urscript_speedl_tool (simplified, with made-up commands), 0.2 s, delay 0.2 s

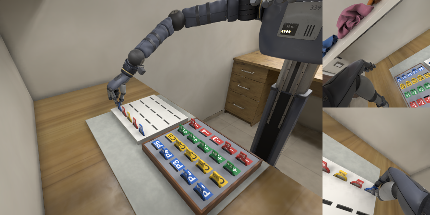R -210 396 683, -5 100 -3, -88 -6 -47, 0, tips 15 39 125, 16 54 126, 7 44 73, -10 40 65, -22 39 59. L 181 -3 312, 0 100 0, 78 0 63, 96, tips 15 12 123, 21 -106 124, 4 -106 125, -13 -107 122, -28 -104 102. Base. Camera 1325, -1 53 85, 100 3 0

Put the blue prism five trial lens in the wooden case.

right: speedl(in_tool([0.068, 0.004, -0.158, 0.00, 0.00, 0.00]), a=5)
right: rq_move(254)
right: set_thumb([0.000, 0.000, 0.000])
right: set_index([0.000, 0.000, 0.000])
right: set_middle([0.000, 0.000, -0.006])
right: set_ring([0.000, 0.000, -0.010])
right: set_little([0.000, 0.000, 0.000])
left: speedl(in_tool([0.000, 0.000, 0.000, 0.00, 0.00, 0.00]), a=5)
left: rq_move(0)
left: set_thumb([0.000, 0.000, 0.000])
left: set_index([0.000, 0.000, 0.000])
left: set_middle([0.000, 0.000, 0.000])
left: set_ring([0.000, 0.000, 0.000])
left: set_little([0.000, 0.000, 0.000])
set_base([0.000, 0.000, 0.00])
